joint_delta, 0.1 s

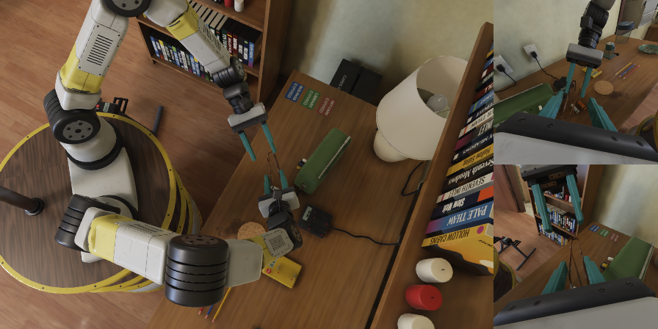R joints 34 43 17 110 54 46 16, 599 -119 148, 23 79 -56, 95 -5 31, 39. L joints 12 35 14 118 72 39 16, 579 -49 208, 19 -80 -57, -95 0 -31, 57. Camera 394 -400 1188, 12 32 -94, 96 -29 2

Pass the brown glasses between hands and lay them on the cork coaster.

R498494481468457551524497 L486511511494520480495500
